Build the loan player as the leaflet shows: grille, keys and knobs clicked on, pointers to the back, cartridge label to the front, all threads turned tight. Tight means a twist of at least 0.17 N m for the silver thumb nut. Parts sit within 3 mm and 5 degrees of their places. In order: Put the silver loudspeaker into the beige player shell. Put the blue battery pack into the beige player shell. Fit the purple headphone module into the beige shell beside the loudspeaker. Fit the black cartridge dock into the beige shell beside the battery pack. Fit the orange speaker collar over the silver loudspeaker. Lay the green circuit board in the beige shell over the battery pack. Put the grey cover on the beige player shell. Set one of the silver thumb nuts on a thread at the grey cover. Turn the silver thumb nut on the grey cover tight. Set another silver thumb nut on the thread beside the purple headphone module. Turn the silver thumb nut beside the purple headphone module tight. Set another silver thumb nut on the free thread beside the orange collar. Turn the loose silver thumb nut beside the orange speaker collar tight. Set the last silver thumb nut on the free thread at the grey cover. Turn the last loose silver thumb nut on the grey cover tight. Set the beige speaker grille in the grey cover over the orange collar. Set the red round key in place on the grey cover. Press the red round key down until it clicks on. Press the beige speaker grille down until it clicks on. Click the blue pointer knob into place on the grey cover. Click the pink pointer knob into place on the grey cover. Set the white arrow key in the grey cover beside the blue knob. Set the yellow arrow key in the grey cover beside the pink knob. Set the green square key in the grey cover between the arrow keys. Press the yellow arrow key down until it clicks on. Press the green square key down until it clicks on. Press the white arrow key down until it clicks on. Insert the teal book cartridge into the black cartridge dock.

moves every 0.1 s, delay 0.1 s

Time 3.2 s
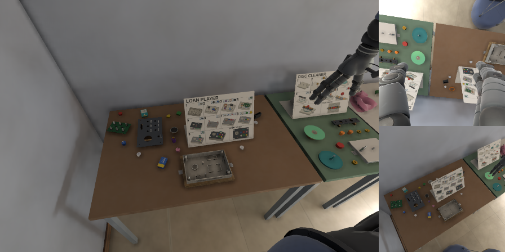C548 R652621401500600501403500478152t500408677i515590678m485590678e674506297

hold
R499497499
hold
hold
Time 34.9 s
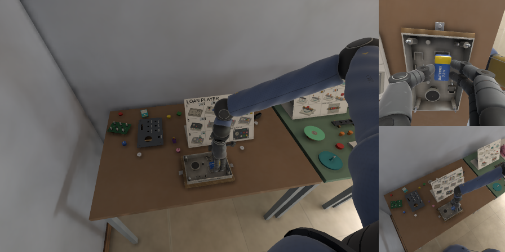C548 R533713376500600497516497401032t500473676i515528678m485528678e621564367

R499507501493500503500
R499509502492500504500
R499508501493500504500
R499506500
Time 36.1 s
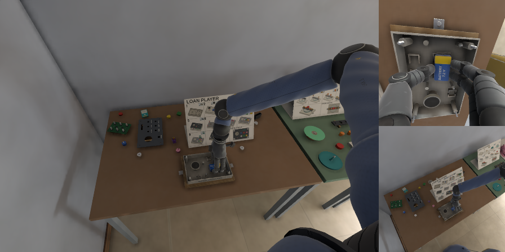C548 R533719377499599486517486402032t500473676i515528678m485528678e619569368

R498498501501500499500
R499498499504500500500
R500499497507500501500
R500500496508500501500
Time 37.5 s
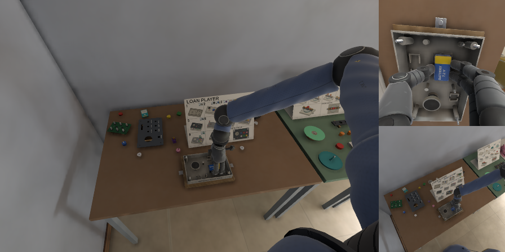C548 R532721377499600498516499401032t500473677i515528678m485528678e621570367

Rt500498500i500502500m500502500
R499499499t500497500i500503500m500503500
R499497499t500496500i500504500m500504500e498498501
R499495499
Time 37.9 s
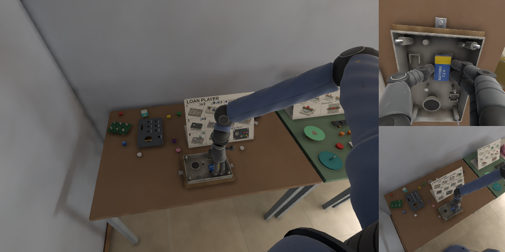C548 R532721377499600498516498401038t500470677i515531678m485531678e621570367

R499493499t500497500i500501500m500501500
R499492498
R499490498
R499487499
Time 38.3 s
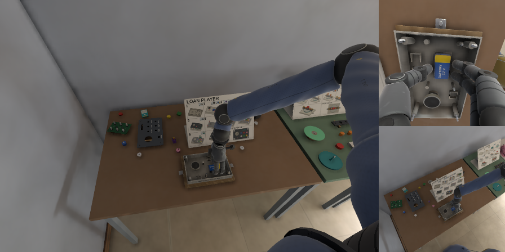C548 R532719377499600498516499401044t500467677i515533678m485533678e621568367

R499481499
R499478499
R499484499
hold
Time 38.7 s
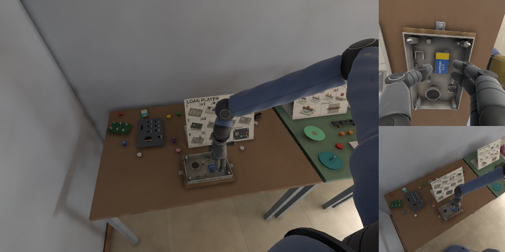C548 R532712377499600499516499401044t500466677i515533678m485533678e623565367

hold
hold
hold
R497493501t500504500i500496500m500496500
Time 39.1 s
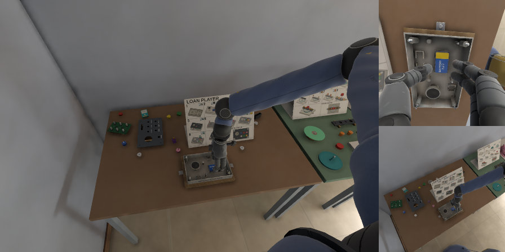C548 R532711377499600498516499401044t500466677i515533678m485533678e623564367

R492488504t500505499i500497499m500496499
R480485513500501500500t500503500i500497500m500496500e482490510
R469485523t500505499i500496499m500496499e471493515
R457487533501501499500t500510497i500492498m500492498e461497519
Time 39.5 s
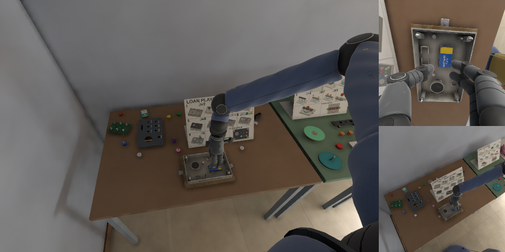C548 R527707381499600498516499401036t500470676i515530678m485529678e619562369

R450491538501502499500t500499500i500499500m500501500e452499521
R445493541501502500500i500502501m500502501
R445495541501502500500
R447498540502502500500
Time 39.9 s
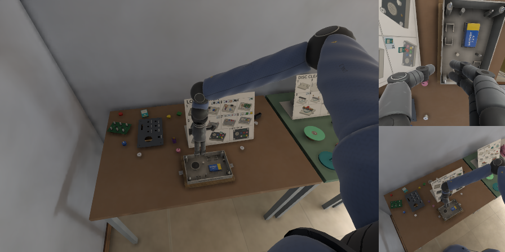C548 R509704395499600499514499401032t500472676i515527677m485527678e601560377

R447499541502502500500e444506513
R447502540502502500500e441507511
R448504539502502500500
R457507532
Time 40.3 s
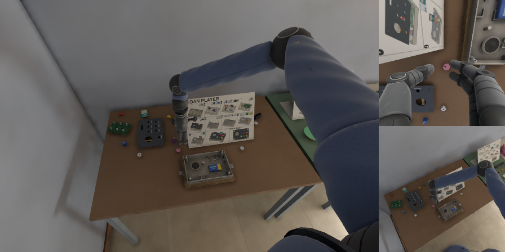C548 R487705412500600499511499401035t500470676i515528678m485528678e577563383

R467508525502501500500
R481510515
R491509507
R498504502502500501500
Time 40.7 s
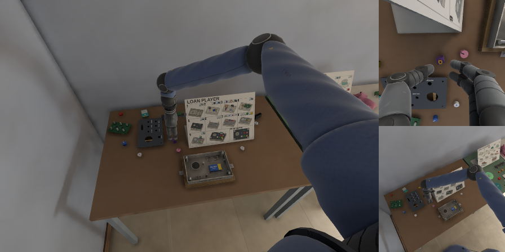C548 R473709423500600500509500400035t500470676i515528678m485528678e560568384

hold
hold
hold
R499503499500501500500
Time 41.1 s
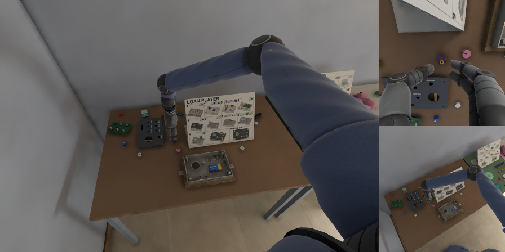C548 R472710424499600501509501400035t500470676i515528678m485528678e559569384

R499506499
R499508499500502500500
R499508499
R499511499
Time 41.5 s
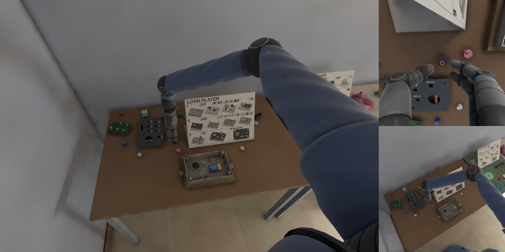C548 R472713424499600501507501400035t500470676i515528678m485528678e559571384

R500514499
R500514499
R500511499
R499507499
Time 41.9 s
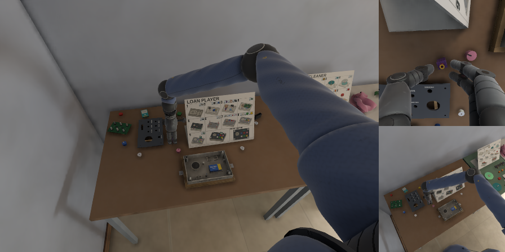C548 R472719424499600501507501400035t500470676i515528678m485528678e557575383

R499505499
R499502499
hold
hold
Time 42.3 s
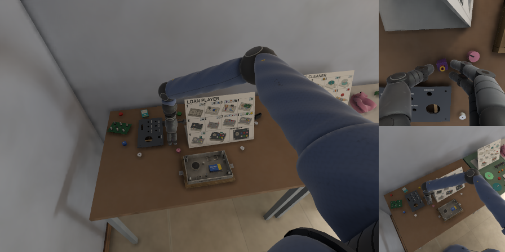C548 R472722424499600501507501400035t500470676i515528678m485528678e557577383

Rt500503500i500496500m500496500
Rt500511500i500488500m500488500
Rt500511500m500488500
Rt500501500i500499500m500499500
Rt500503499i500497499m500497499
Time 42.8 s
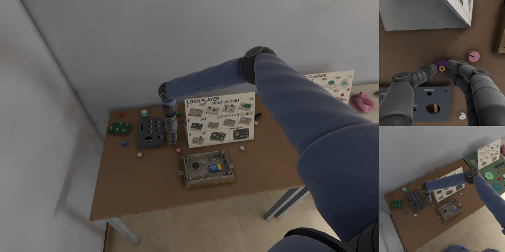C548 R472722424499600501507501400019t500478676i515520678m485519678e557577383

Rt500508497i500494498m500495498
Rt500513496i500490497m500490497
R500497498t500510496
R500494498t500509497i500489496
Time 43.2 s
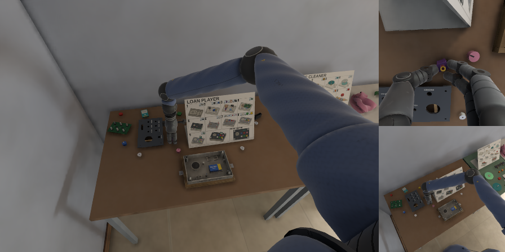C548 R472722424499600501507501400012t500482675i515520678m485512676e557577383

R500491499i500487496m500497499
R499490500
R499487499
R499485499e497490502
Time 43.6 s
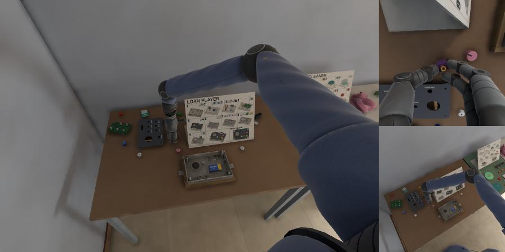C548 R472719424499600501507501400010t500482675i515521678m485509675e558575383

R499488499e498493501
R499495498
hold
hold
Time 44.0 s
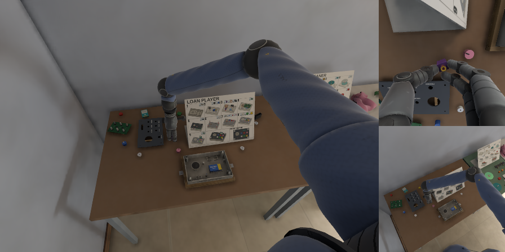C548 R472715424499600501507501400010t500482675i515521678m485509675e558572384

R499493497500504500500
R499488493500509500500
R500484482500516500500
R501483468500523500500
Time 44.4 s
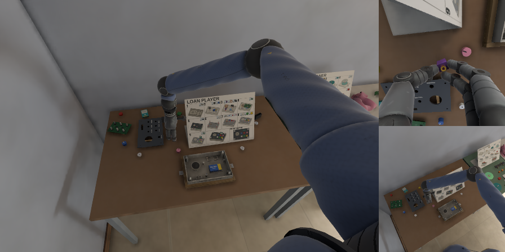C548 R472712422499600501498501400010t500482675i515521678m485509675e560571384

R505484455499530501500
R509487446499535501500e532508496
R516491444498538501500
R520494444498539501500
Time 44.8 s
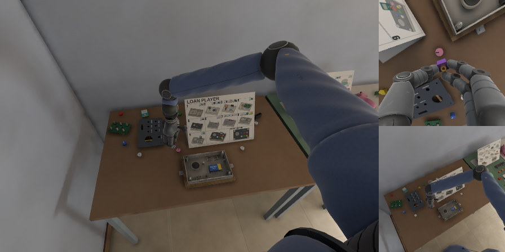C548 R474707407497600502460501408010t500482675i515521678m485509675e572573383

R526497447498539500500
R530499449498539500500e541516488
R535501452497538501500e543513486
R539502455497538501500
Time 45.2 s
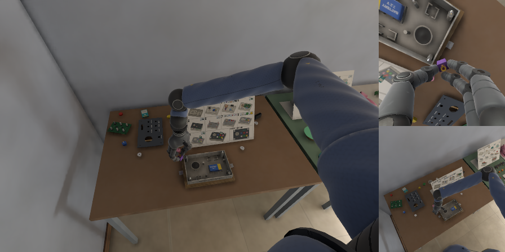C548 R486705382496600502413497451010t500482675i515521678m485509675e589579379

R542504461497538501500i500486495
R543506465497537501500
R537508474497531500500
R530509482498524500500e532507483
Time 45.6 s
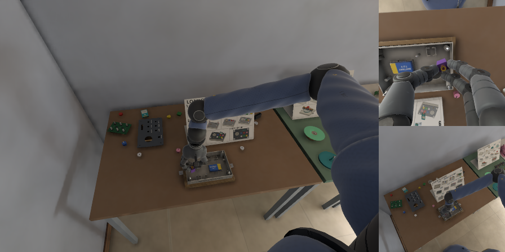C548 R504707367493600501400493503010t500482675i515521678m485509675e609585370

R518509490499516500500
R509508494499510500500
R503504497
hold
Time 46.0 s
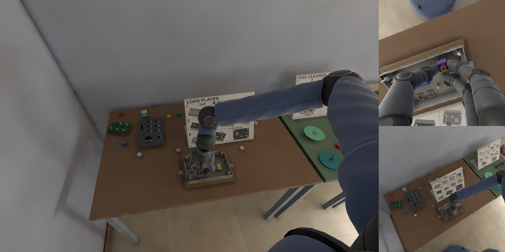C548 R511711364493600500403493524010t500482675i515521678m485509675e618587365

hold
R501503497505500506500
R503508495509500512500
R506510494511500514500
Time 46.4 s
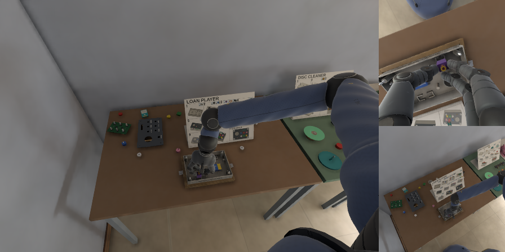C548 R512713363488599504404487524010t500482675i515521678m485509675e622588363

R504508495511500513500
R502506497507500508500
R500505499
R500503500
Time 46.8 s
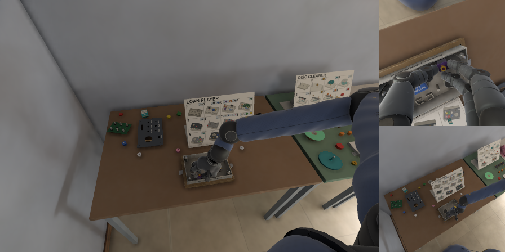C548 R512716363475596515407472522010t500482675i515521678m485509675e636593352

R502501500501500500500
R501499499501500496500t500507498i500485495
R497499497502501491500e473499520
R495499497502501489500
